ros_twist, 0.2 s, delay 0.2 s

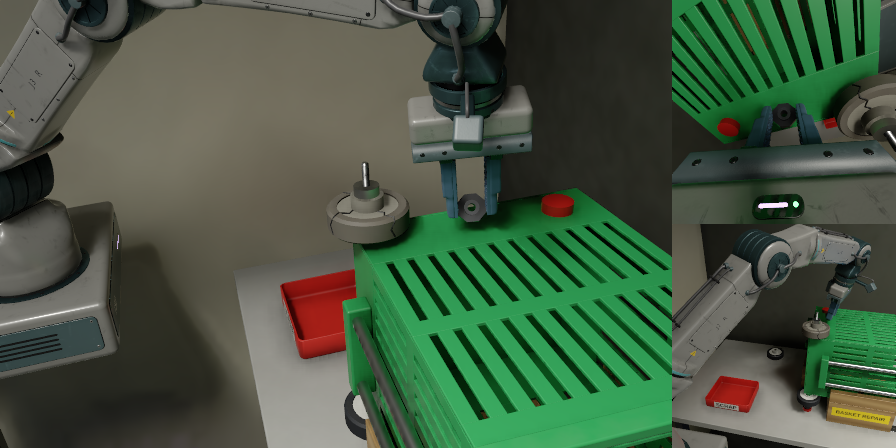R 588 -366 379, 14 19 -97, -93 35 -7, 29. Base. Camera 307 -927 691, 20 86 -47, 96 -27 -7

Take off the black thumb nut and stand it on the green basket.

twist: {linear: {x: 0.000, y: 0.009, z: -0.005}, angular: {x: 0.65, y: -0.18, z: -0.13}}
gripper: {position: 0.000}
cmd_vel: {linear: {x: 0.000, y: 0.000}, angular: {z: 0.00}}
